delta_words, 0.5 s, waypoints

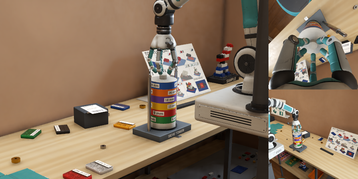R 120 374 1794, 0 100 0, -73 0 68, 45, tips 0 -30 147, 28 -9 147, 18 24 147, -18 25 147, -28 -10 146. Base. Camera 646, 0 25 97, 100 0 0

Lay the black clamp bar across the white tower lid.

R right 1 up 51 tipaway 0t500500500i501500500m500501500r500500500l500500500 B500500500
